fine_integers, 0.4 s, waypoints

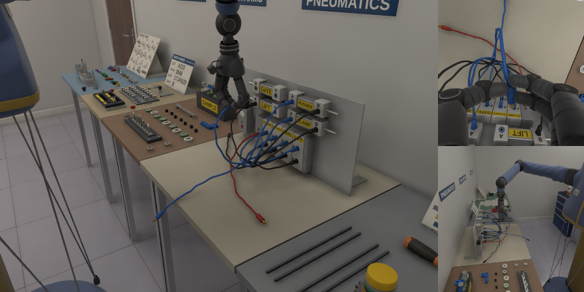R 700 -337 255, 4 1 -100, -2 100 1, 5, tips 0 -16 158, 15 6 161, -15 16 161. Base. Camera 41 -1212 639, 51 74 -43, 82 -58 -3
69952,-33661,25482,-306,31002,161,489,0,-1638,15843,1517,603,16073,-1517,1600,16083,0,0,0

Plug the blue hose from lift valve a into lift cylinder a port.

77335,-34438,23456,2253,30864,0,0,0,-839,15445,1517,-59,15699,-1517,752,15676,0,1,0
